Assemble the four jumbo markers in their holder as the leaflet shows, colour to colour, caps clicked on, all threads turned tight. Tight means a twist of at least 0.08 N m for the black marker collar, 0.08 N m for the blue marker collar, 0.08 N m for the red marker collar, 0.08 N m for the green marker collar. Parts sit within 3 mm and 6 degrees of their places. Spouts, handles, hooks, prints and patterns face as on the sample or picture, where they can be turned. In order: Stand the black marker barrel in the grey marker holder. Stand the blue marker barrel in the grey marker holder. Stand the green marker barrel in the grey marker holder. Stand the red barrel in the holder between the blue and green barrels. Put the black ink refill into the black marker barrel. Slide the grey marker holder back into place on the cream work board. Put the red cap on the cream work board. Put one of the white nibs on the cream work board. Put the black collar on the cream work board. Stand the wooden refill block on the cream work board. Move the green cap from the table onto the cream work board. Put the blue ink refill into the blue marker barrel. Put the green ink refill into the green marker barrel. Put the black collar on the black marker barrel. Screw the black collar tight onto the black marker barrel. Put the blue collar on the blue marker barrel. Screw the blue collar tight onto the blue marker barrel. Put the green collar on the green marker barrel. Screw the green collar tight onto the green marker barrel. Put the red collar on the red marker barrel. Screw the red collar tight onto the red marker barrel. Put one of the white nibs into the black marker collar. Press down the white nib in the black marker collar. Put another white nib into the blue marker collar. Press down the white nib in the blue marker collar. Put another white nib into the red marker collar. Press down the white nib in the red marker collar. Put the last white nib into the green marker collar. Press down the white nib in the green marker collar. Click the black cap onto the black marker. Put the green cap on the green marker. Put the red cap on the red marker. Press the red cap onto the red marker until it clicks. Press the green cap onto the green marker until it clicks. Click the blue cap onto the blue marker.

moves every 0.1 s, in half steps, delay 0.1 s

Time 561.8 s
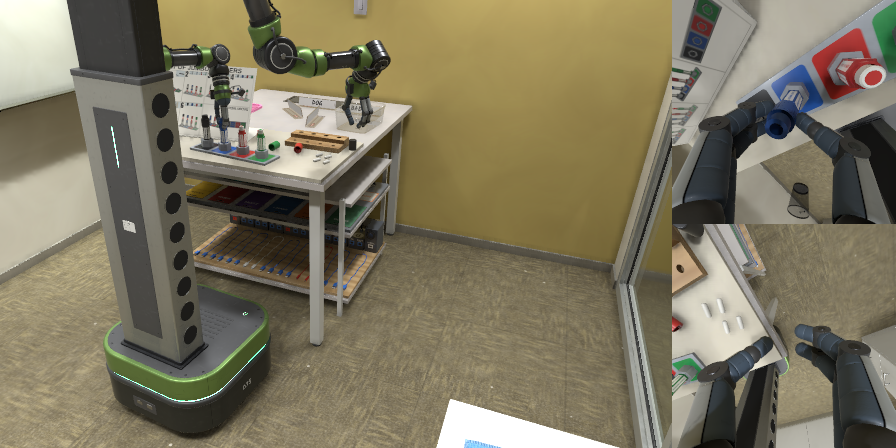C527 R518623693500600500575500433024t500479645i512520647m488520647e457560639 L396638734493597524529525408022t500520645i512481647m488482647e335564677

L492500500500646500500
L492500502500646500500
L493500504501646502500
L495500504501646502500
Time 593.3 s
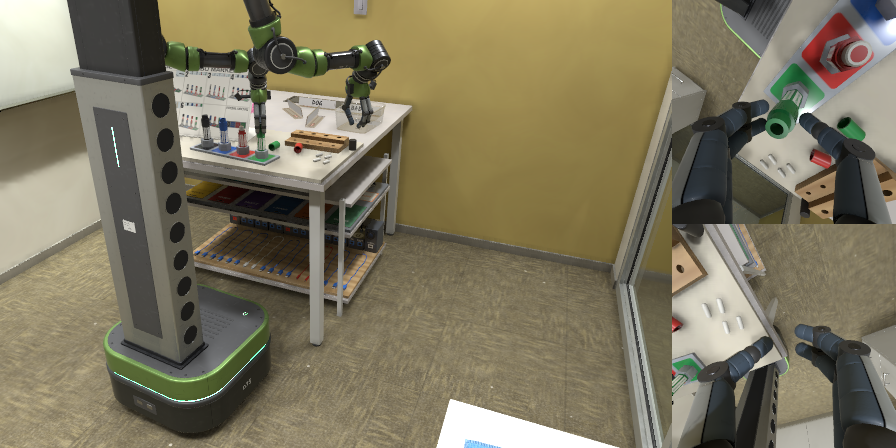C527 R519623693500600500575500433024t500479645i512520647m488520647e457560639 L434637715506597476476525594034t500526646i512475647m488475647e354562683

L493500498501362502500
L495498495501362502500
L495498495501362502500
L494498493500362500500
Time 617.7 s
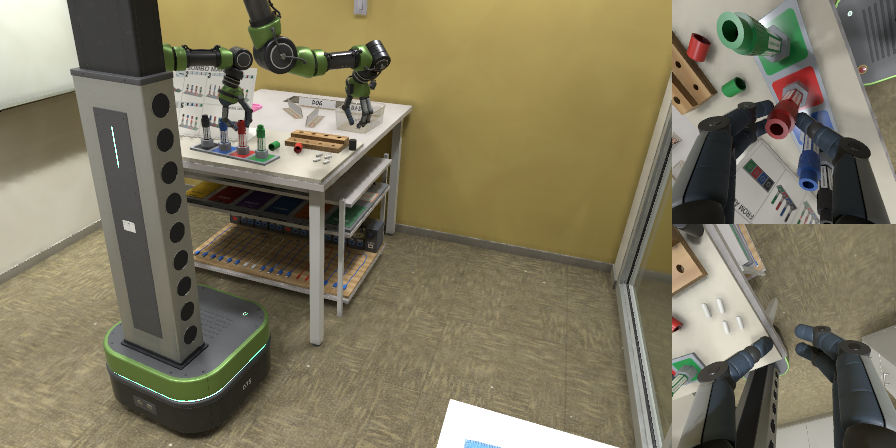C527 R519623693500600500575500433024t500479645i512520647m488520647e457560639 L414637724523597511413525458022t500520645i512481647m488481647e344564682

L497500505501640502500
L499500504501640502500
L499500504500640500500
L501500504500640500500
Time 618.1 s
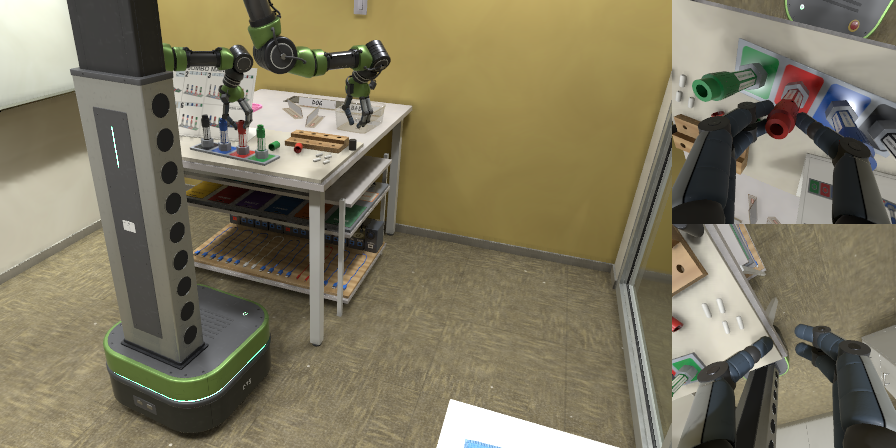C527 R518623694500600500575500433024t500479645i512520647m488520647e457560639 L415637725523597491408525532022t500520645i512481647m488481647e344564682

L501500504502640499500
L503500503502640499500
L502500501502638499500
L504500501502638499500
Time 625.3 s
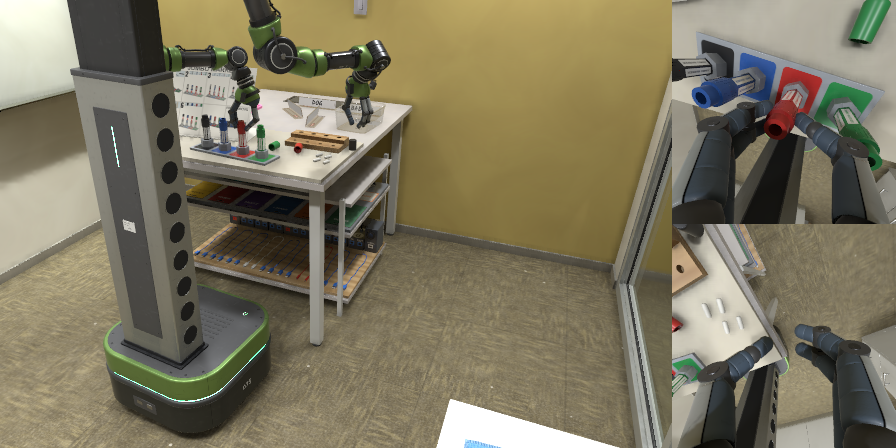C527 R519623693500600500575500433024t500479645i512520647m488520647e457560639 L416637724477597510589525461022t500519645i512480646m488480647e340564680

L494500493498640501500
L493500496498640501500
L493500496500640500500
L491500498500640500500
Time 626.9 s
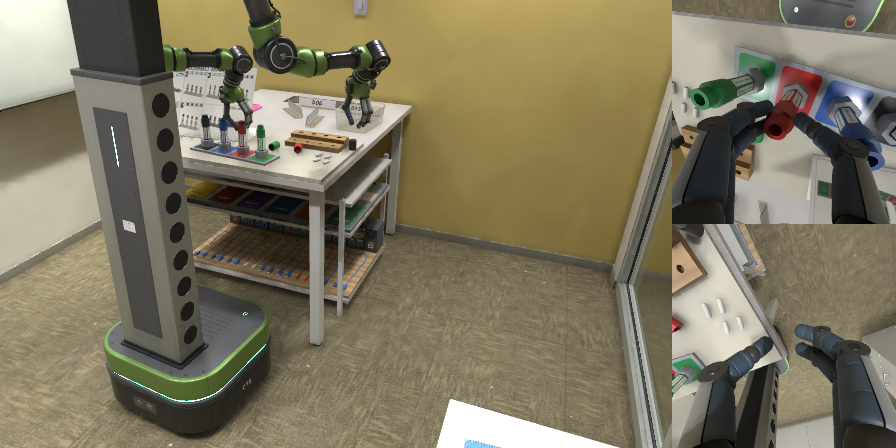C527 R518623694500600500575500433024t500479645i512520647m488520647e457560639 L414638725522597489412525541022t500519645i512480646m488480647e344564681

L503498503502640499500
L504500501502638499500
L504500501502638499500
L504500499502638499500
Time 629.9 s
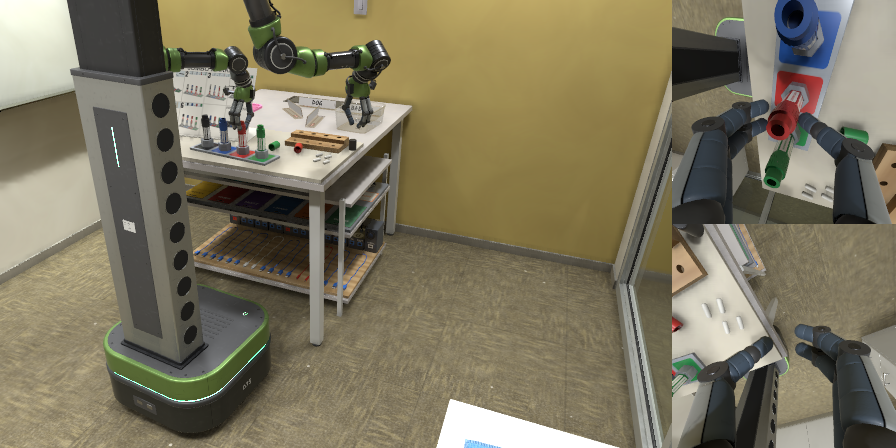C527 R519623694500600500575500433024t500479645i512520647m488520647e457560639 L415638725491597477535525590033t500525646i512475647m488475647e340564679

L494498500502362501500
L494498500501360502500
L493498498500360500500
L493498498500360500500
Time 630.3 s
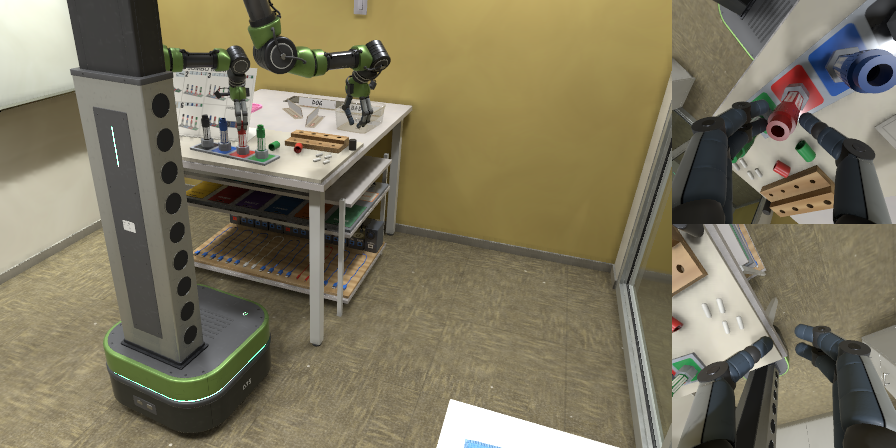C527 R518623693500600500575500433024t500479645i512520647m488520647e457560639 L415637725510597477461525588033t500526646i512475647m488475647e341564680

L493500496500362500500
L495500495501362502500
L496500493501362502500
L496498495501362502500
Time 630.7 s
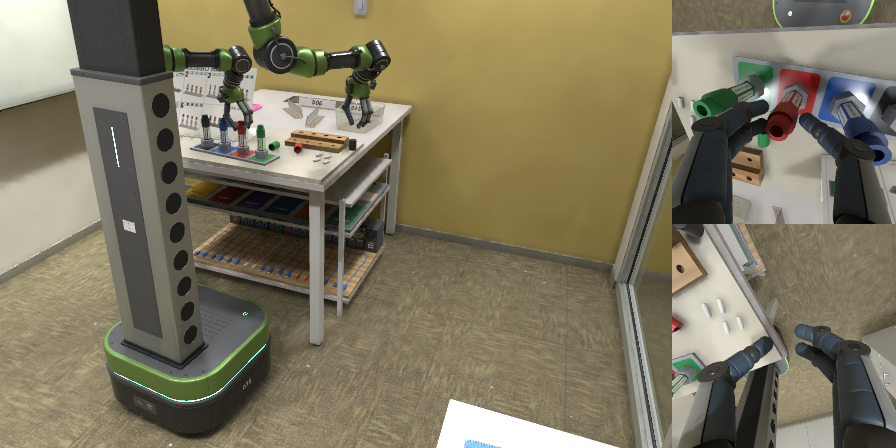C527 R519623693500600500575500433024t500479645i512520647m488520647e457560639 L414638724523597491409525534033t500526646i512475647m488475647e343564681

L498498494500362500500
L498498494500362500500
L498500494498360501500
L498500494498360501500
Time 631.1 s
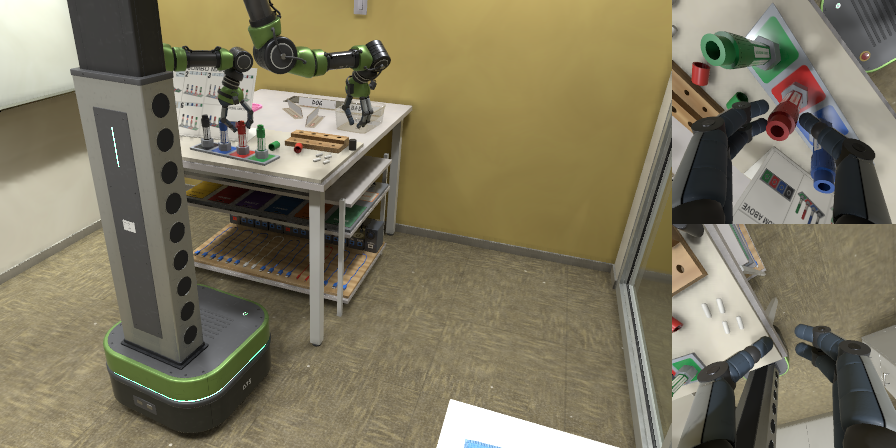C527 R519623693500600500575500433024t500479645i512520647m488520647e457560639 L415637724523597510412525461034t500526646i512475647m488475647e344564682

L501500496498360501500
L501498496498362501500
L503498495498362501500
L503498497500362500500
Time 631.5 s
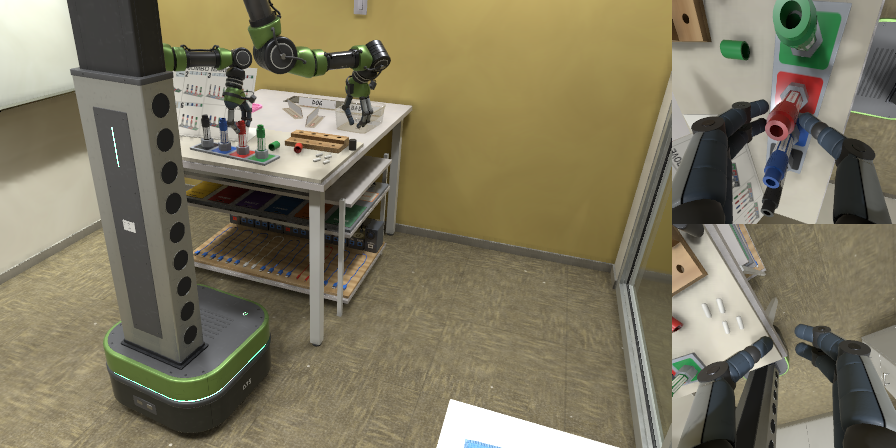C527 R519623693500600500575500433024t500479645i512520647m488520647e457560639 L415638723509597523466525409034t500526646i512475647m488475647e344564682

L504498499500360500500
L502498499500360500500
L502498501499360498500
L502500501499362498500
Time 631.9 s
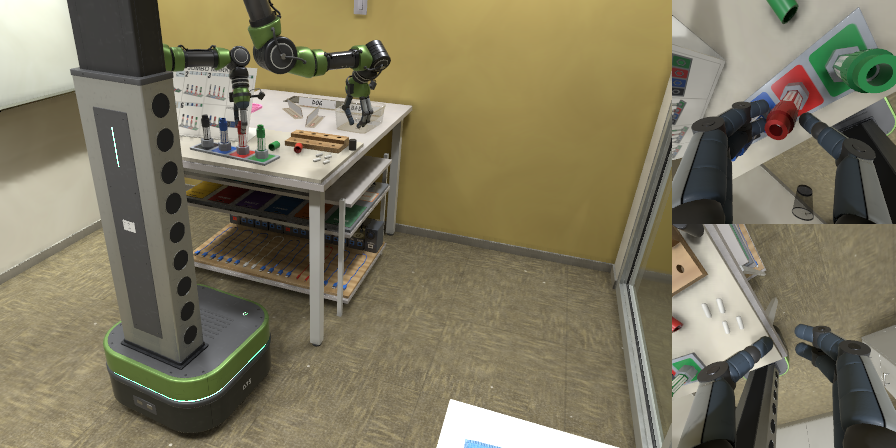C527 R519623693500600500575500433024t500479645i512520647m488520647e457560639 L416637724489597523540525412034t500526646i512475647m488475647e343564681

L501500502499362498500
L501500502499362498500
L499498504499362498500
L501498504501364498500
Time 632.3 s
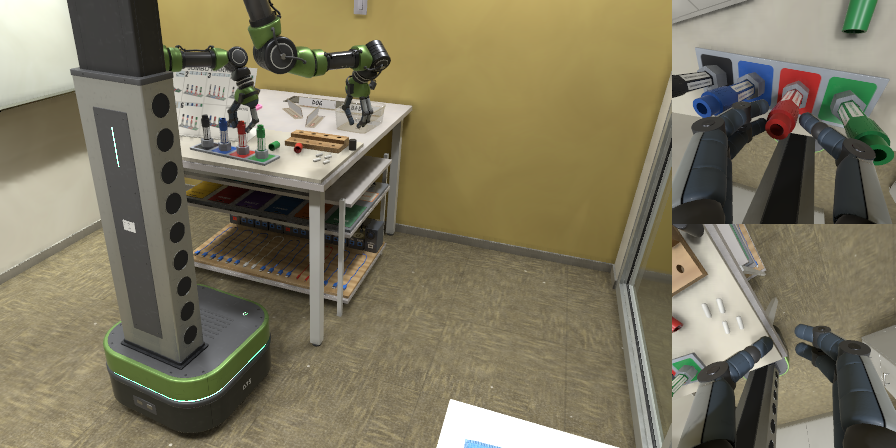C527 R519623693500600500575500433024t500479645i512520647m488520647e457560639 L416638724476597508591525466034t500526646i512475647m488475647e341564680

L501498504501382498500
L501498502501406498500
L498498501500440500500
hold
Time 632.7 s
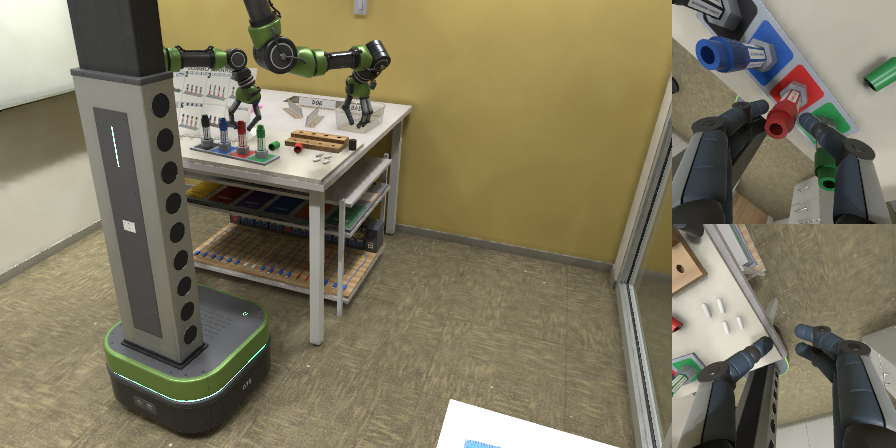C527 R519623693500600500575500433024t500479645i512520647m488520647e457560639 L416637725477597493593524528034t500526646i512475647m488475647e340564679

L498500499
hold
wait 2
Lt500495500i500505500m500506500
hold
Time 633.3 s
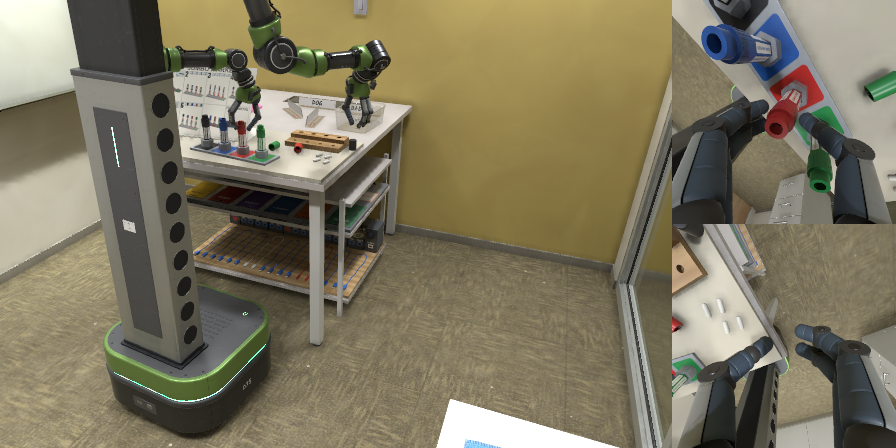C527 R519623693500600500575500433024t500479645i512520647m488520647e457560639 L416638724477597491590525536034t500526646i512475647m488475647e340564679

Lt500495500i500505500
L498498499500502500500t500495500i500505500m500506500
Lt500498499i500501499m500502499
L498500499500508500500t500494498i500504498m500504498
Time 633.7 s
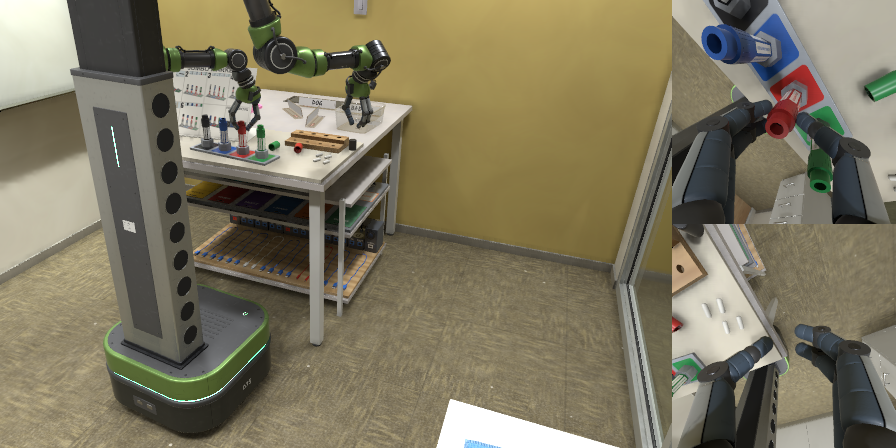C527 R519623693500600500575500433024t500479645i512520647m488520647e457560639 L416637724477597491590525535025t500522646i512479647m488480647e340564679

L498500499499526498500t500491496i500507497m500507497
L499500498499552498500t500488496i500509497m500509497
L498498494500586500500t500489496
L496498495500614500500t500490497
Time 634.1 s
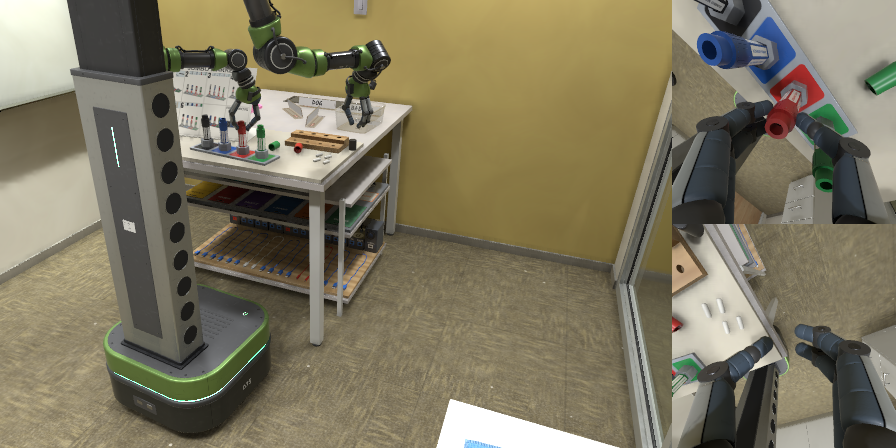C527 R519623693500600500575500433024t500479645i512520647m488520647e457560639 L416638724476597494594525524023t500520645i512480646m488481646e340564679

L496498493500634500500
L496498495499642498500
L496498495499646498500
L495498495499646498500
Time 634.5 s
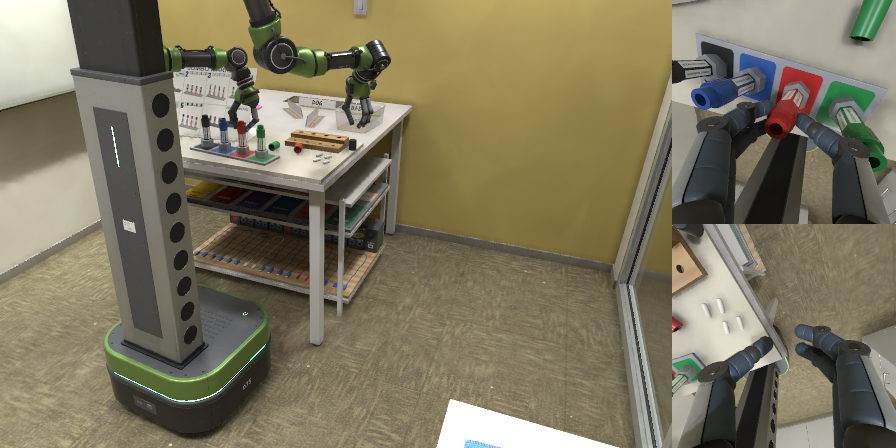C527 R519623693500600500575500433024t500479645i512520647m488520647e457560639 L416638724477597511587525459022t500520645i512480646m488482646e340564680

L495500495499646498500
L495500497498646501500
L493500498498646501500
L494500500498646501500
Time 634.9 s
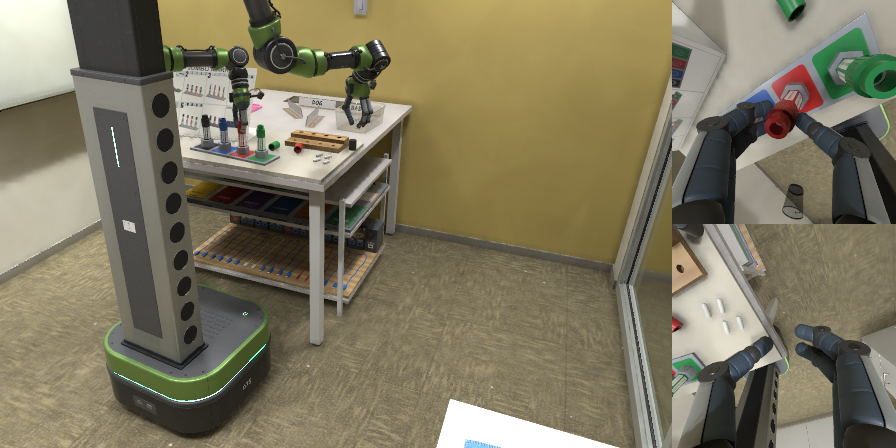C527 R518623693500600500575500433024t500479645i512520647m488520647e457560639 L415638724493597524529525408022t500520645i512480646m488482646e342564681

L494498500500646500500
L494498502500646500500
L494500502500646500500
L495500504501646502500
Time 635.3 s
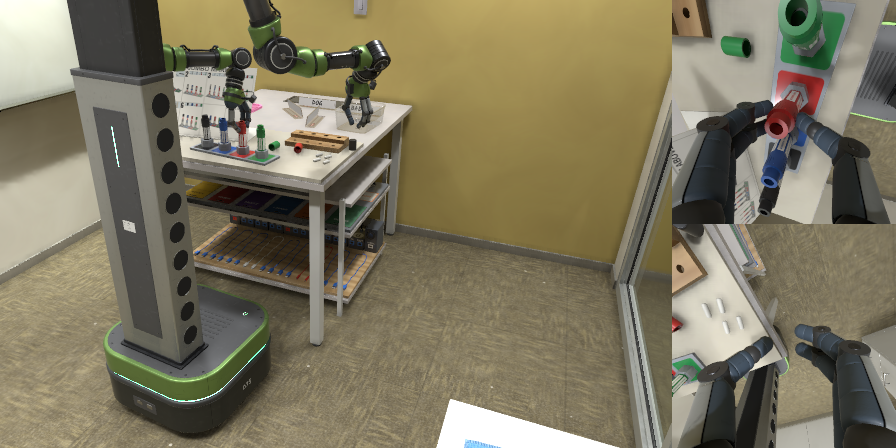C527 R519623693500600500575500433024t500479645i512520647m488520647e457560639 L415638724513597521451525416022t500520645i512480646m488482646e344564682

L495500504501646502500
L497500503501646502500
L497500503500646500500
L499500504500646500500
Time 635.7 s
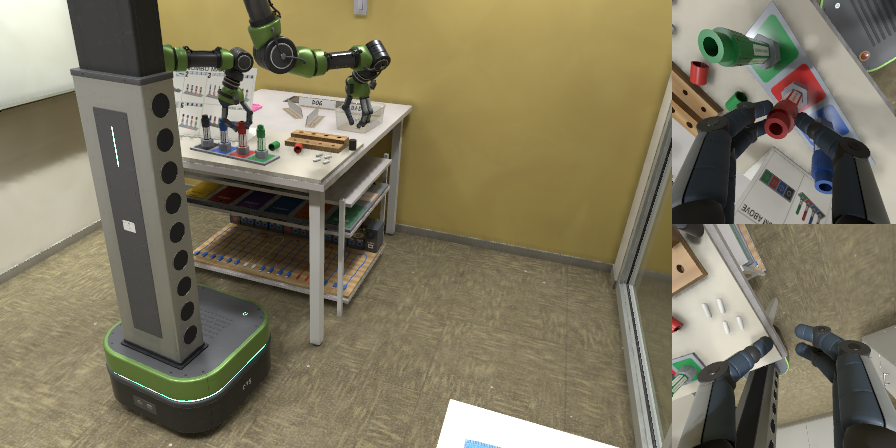C527 R518623694500600500575500433024t500479645i512520647m488520647e457560639 L415638724524597505405525479022t500520645i512480646m488482646e345563682

L499500504500646500500
L499500504502646499500
L501500502502646499500
L501500502502646499500
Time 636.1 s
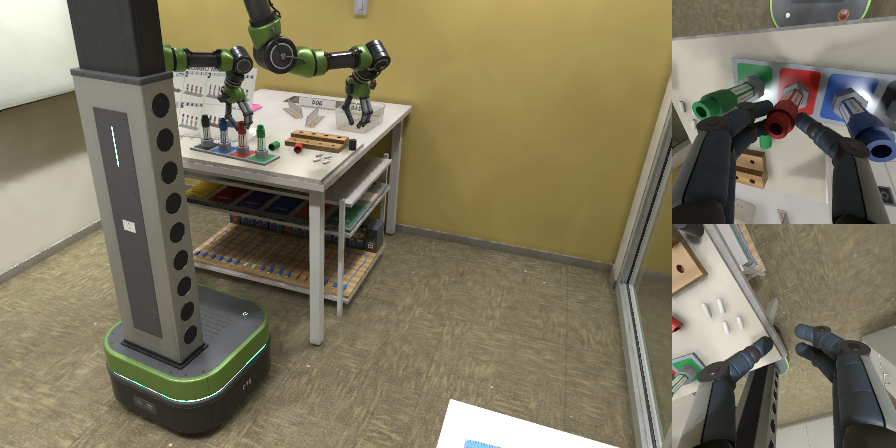C527 R518623694500600500575500433024t500479645i512520647m488520647e457560639 L415638725520597485420525555022t500520645i512480646m488482646e344564681

L502498501502646499500
L504500499502646499500
L504500499502646499500
L501500498502642499500
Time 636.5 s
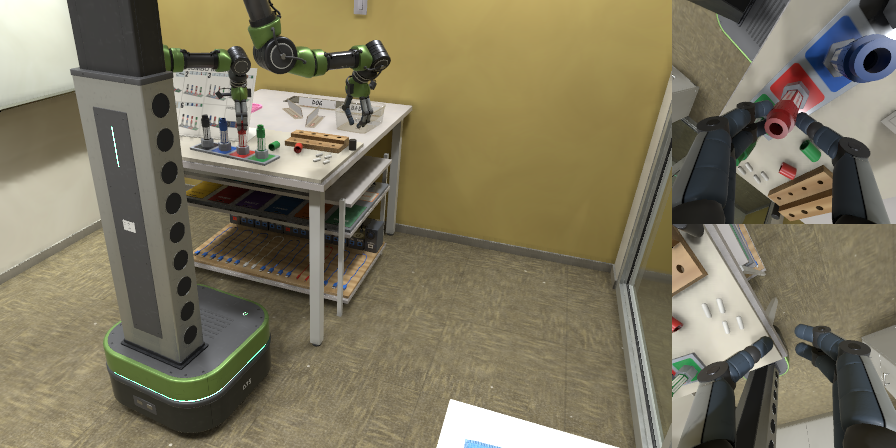C527 R519623694500600500575500433024t500479645i512520647m488520647e457560639 L415638725503597475487525596022t500520645i512480646m488482646e342564680

L501500498502622499500
L501500498499596498500
L499500498499560498500
L498500499499532498500
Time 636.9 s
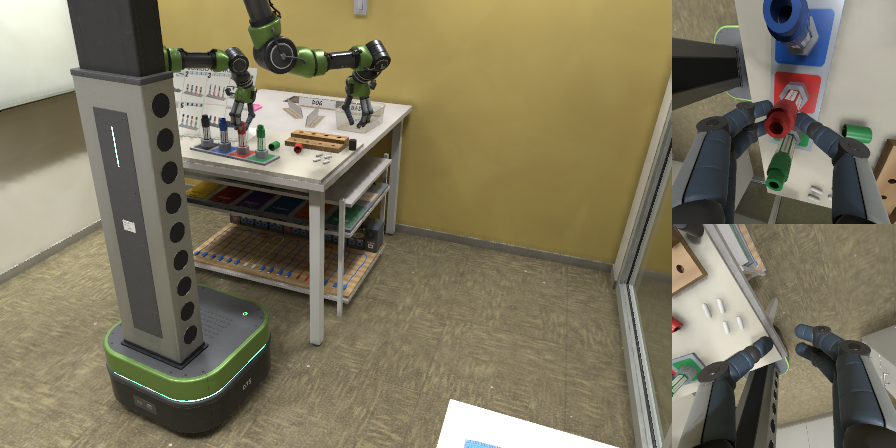C527 R519623693500600500575500433024t500479645i512520647m488520647e457560639 L416638725486597480553524581022t500520645i512479646m488483646e340564679

Li500511497m500504499
L494500502
hold
hold
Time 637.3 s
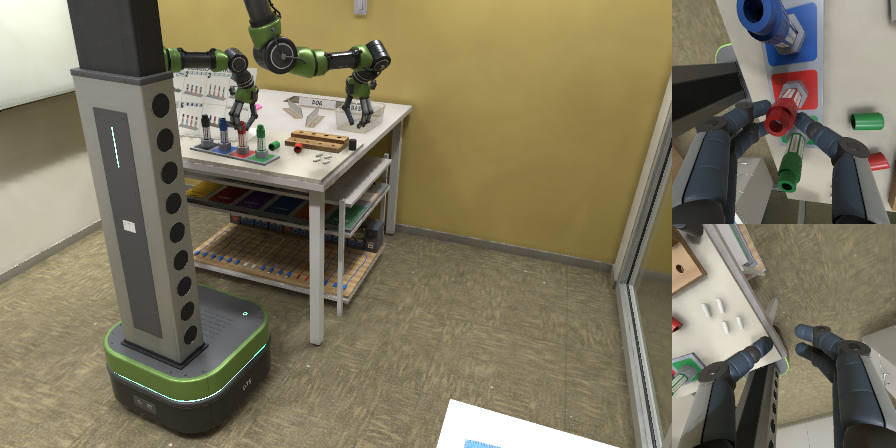C527 R519623693500600500575500433024t500479645i512520647m488520647e457560639 L416638725484597482564524573021t500519645i512478647m488484646e340564679

R482504509t500501499i500498499m500498499 L494498500t500496498i500506498m500502499
R462512519500498500500t500505499i500495499m500495499 L494494500t500501500i500501500m500501500
R433524535t500501500i500498500m500498500 L494480502t500502500i500499500m500498500
R415532544502496499500t500504499i500496499m500496499 L497464503t500503500i500497500m500497500
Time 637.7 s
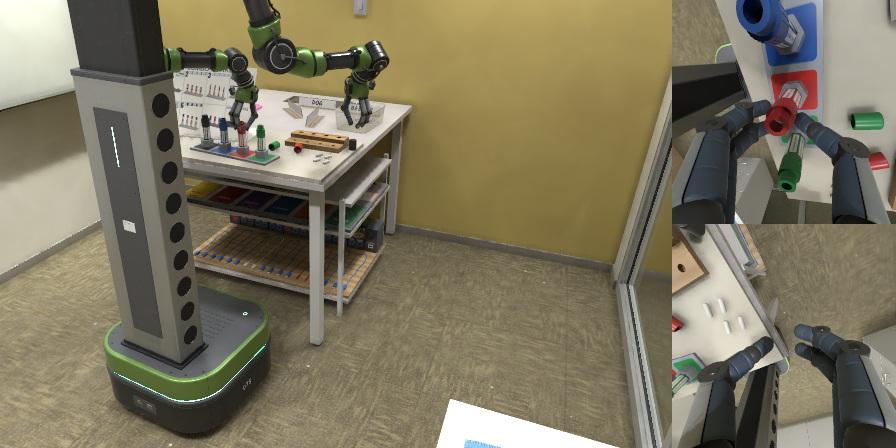C527 R517624695500600500575500433021t500480645i512519646m488518646e456560639 L416638725484597482564524573022t500520645i512478647m488484646e340564679

R402536552502496499500t500499501i500501500m500501500 L499444504501498498500t500503500i500496500m500496500
R402536552502496499500i500501500m500501500 L503434503501492496500t500505500i500495500m500493500
R415532544 L504434507503466495500i500498499m500493500
R432526533500498500500 L504440515502438493500
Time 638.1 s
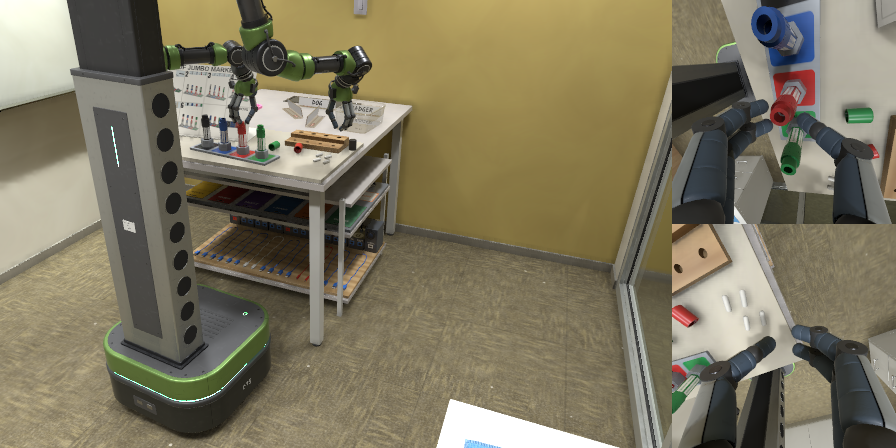C527 R502630703500600500576500435018t500482645i512517646m488517646e449562639 L416631726486597483564522574030t500524645i512474647m488480646e339564679

R458516520 L503446526504416491500i500501500m500497501
L504450536505406488500t500501500
L503454547505402488500
L500456554506400486500
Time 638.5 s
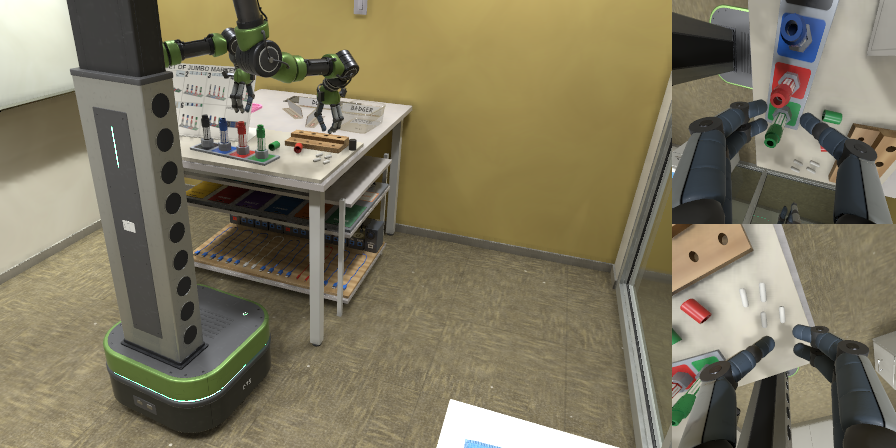C527 R494633708500600499577499436020t500481645i512518646m488517646e446562638 L418621729498598481531519593036t500527645i512474647m488474647e339564679

L498458561506400484500
L496460568505400482500
L495464572505402482500
L492466575503402481500
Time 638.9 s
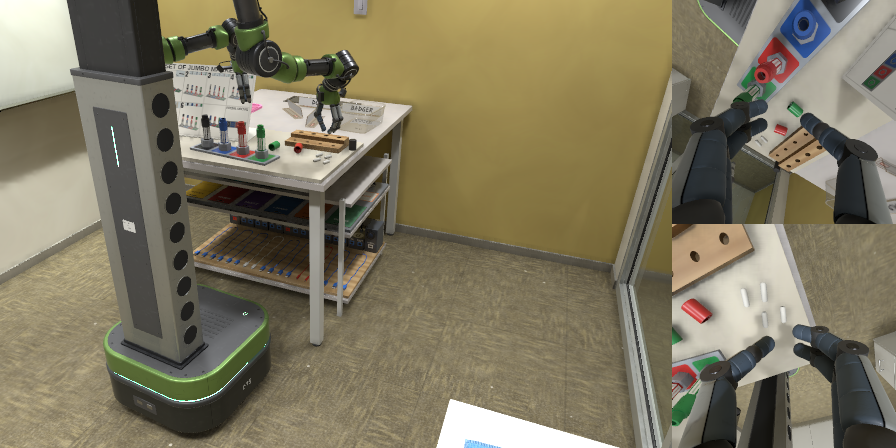C527 R494634708500600500577500436020t500481645i512518646m488517646e445562638 L418615739516598487477516596036t500527645i512474647m488474647e342564681

L485470573501402481500
L477474568499400482500
L470478564498400484500
L467480561495400483500
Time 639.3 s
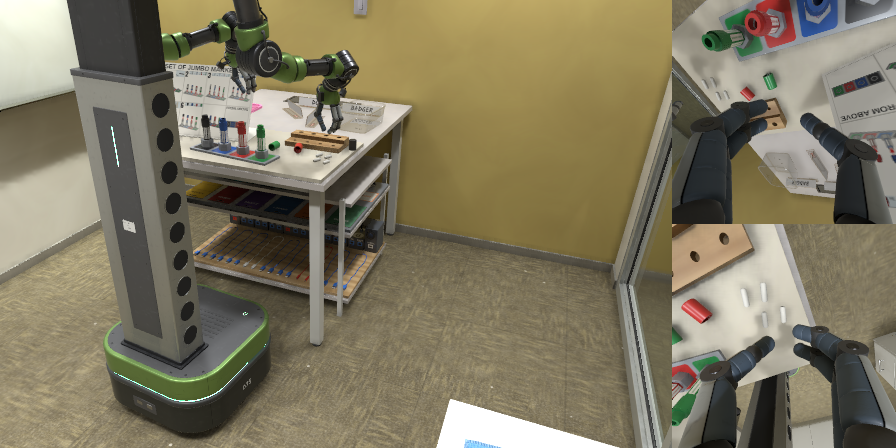C527 R494634708500600500577500436020t500481645i512518646m488517646e445562638 L417610751530595501431521570036t500527645i512474647m488474647e345563685

L464482558493402481500
L466482557492402479500
L468484558494404477500
L471484562496404472500
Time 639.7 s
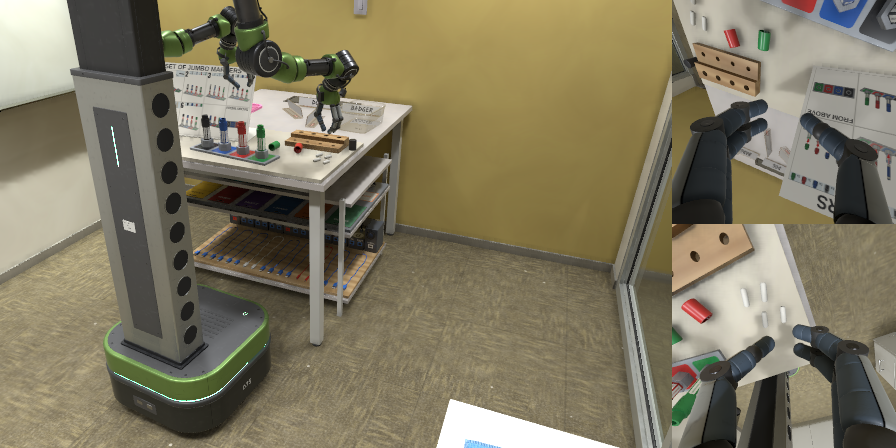C527 R494634708500600500577500436020t500481645i512518646m488517646e445562638 L412607762535592516408531522036t500527645i512474647m488474647e347562689

L474482563497406468500
L476482563498406463500
L474482557496406462500
L471484552492406463500
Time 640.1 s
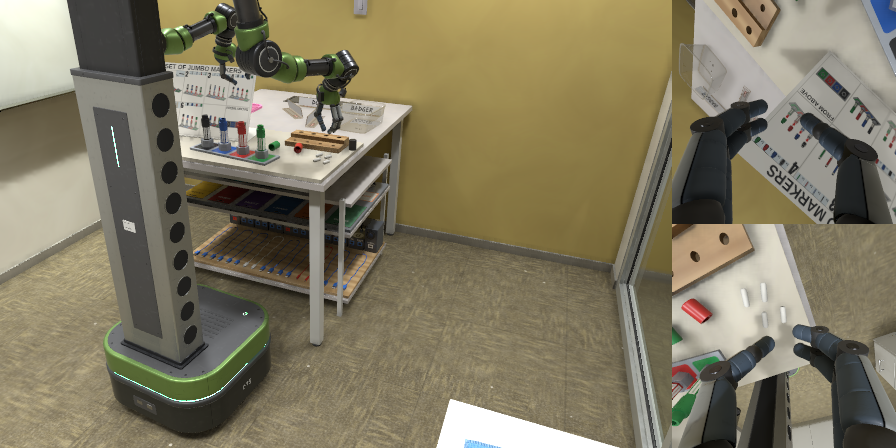C527 R494634708500600500577500436020t500481645i512518646m488517646e445562638 L408604773537586534416547472036t500527645i512474647m488474647e348562693

L466486543488406464500
L461488533484408465500
L456490522480408466500
L450492514476408467500
